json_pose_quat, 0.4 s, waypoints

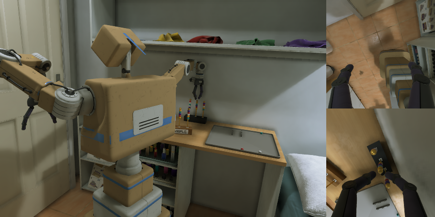R 93 -800 192, -1 0 -100, -15 -99 0, 20, tips 0 -19 146, 0 18 147. L 409 216 137, 0 0 -100, 0 -100 0, 126, tips 0 75 146, 0 -74 147. Base. Camera -703 688 521, 58 -77 -25, -79 -61 5
{"right": {"position": [0.093, -0.800, 0.192], "rotation": [0.002, -0.997, 0.077, 0.003], "gripper": 0.020, "thumb": [0.000, -0.019, 0.146], "index": [0.000, 0.018, 0.147]}, "left": {"position": [0.409, 0.216, 0.137], "rotation": [0.000, -1.000, 0.000, 0.001], "gripper": 0.126, "thumb": [0.000, 0.075, 0.146], "index": [0.000, -0.074, 0.147]}, "base": [0.000, 0.000, 0.000]}

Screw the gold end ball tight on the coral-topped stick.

{"right": {"position": [0.098, -0.799, 0.201], "rotation": [0.002, -0.960, -0.279, 0.000], "gripper": 0.023, "thumb": [0.000, -0.020, 0.146], "index": [0.000, 0.019, 0.147]}, "left": {"position": [0.409, 0.217, 0.137]}}
